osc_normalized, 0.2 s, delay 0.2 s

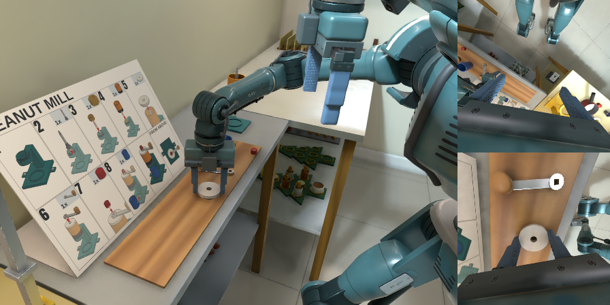R 481 -195 25, 0 0 -100, -100 -2 0, 54. L 318 -3 340, 0 0 -100, -1 100 0, 110. Base. Camera 460 464 523, -3 -86 -52, -100 0 5

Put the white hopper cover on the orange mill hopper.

[-0.004, -0.028, 0.085, 0.000, 0.000, 0.025, 0.17, 0.000, 0.000, 0.000, 0.000, 0.000, 0.000, -1.00, 0.000, 0.000, 0.000]
